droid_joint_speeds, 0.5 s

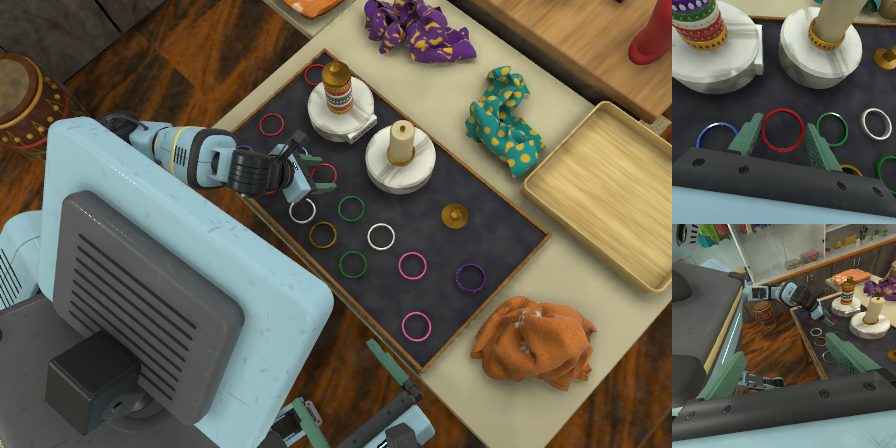R joints 77 33 0 139 -64 89 3, 304 -127 356, -3 92 -40, 100 2 -3, 110. L joints 65 56 -48 131 -145 79 51, 501 241 54, 61 -10 -78, -16 -99 -1, 58. Torso joints 385. Base. Camera 353 -151 1004, 11 29 -95, 80 -59 -9

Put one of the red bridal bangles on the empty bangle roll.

[0.00, 0.00, 0.00, 0.00, 0.00, 0.00, 0.00, 0.00, 0.56, -0.26, 0.07, -0.29, 0.43, 0.30, -0.26, 0.57, 0.000, 0.000, 0.000, 0.000]
